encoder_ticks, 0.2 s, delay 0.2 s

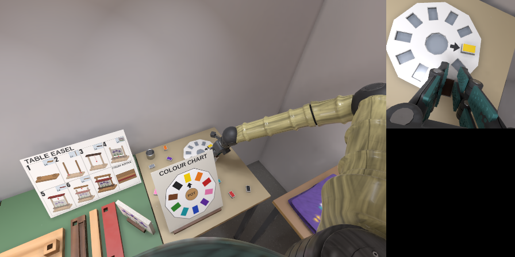R joints 94 66 47 110 52 37 58, 682 -409 66, 40 7 -91, 15 -99 -1, 19. Torso joints 810. Base. Camera 126 -34 883, 66 -28 -69, -39 -92 0
3121,2793,2587,3301,2634,2469,2703,19,810,0,0,2048

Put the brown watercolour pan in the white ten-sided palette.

3106,2680,2621,3198,2685,2488,2780,9,810,0,0,2048
